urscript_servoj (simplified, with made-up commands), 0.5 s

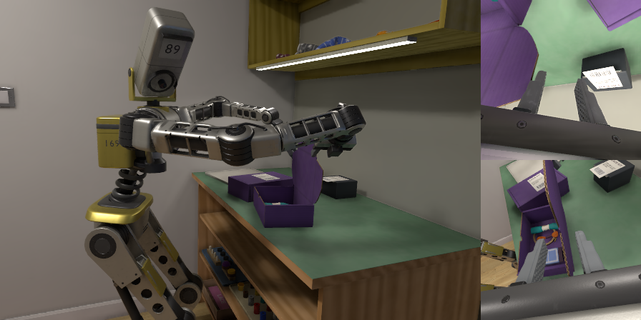R joints 85 26 -61 42 -56 93 -74, 583 -120 250, -10 84 -53, 99 11 -2, 40. L joints 110 56 -111 99 89 -49 21, 569 234 176, 54 -26 -80, 41 91 -2, 40. Torso joints 359. Base. Camera 325 -1144 400, 1 99 -17, 100 0 2
right: servoj([1.4796, 0.4537, -1.0586, 0.7408, -0.9752, 1.6225, -1.2861])
right: rq_move(162)
left: servoj([1.9209, 0.9731, -1.9411, 1.7197, 1.5475, -0.8504, 0.3692])
left: rq_move(161)
set_torso([0.359])
set_base([0.000, 0.000, 0.0000])

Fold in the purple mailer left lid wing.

right: servoj([1.4242, 0.4485, -1.0688, 0.8608, -0.9945, 1.5146, -1.2298])
right: rq_move(200)
left: servoj([1.9206, 0.9711, -1.9410, 1.7209, 1.5453, -0.8500, 0.3748])
set_base([0.000, 0.000, -0.0002])
